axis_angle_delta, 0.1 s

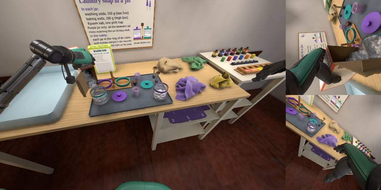R 396 -393 292, 0 1 -100, 97 25 0, 96, tips 15 -12 123, 21 106 124, 4 106 125, -13 107 122, -28 104 102. L 630 349 230, 56 51 -65, -66 75 1, 55, tips 15 -5 124, 22 -75 126, 4 -75 125, -12 -75 122, -28 -88 110. Base. Head 3 37. Camera 143 5 497, 71 4 -70, 5 -100 -1

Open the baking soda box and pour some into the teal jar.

right position: 0.0 0.0 0.0; thumb: 0.0 -0.1 0.0; index: 0.0 0.0 0.0; ring: 0.0 0.0 0.0
left position: -0.3 -0.3 0.2; rotation: 0.74 -0.67 -0.02 0.7; gripper: 4.0; thumb: -0.4 -3.1 -0.4; index: 0.0 1.8 -0.3; middle: 0.1 1.0 -0.4; ring: -0.1 0.4 -0.1; little: 0.0 -0.1 -0.1
base: 0.0 0.0 0.0
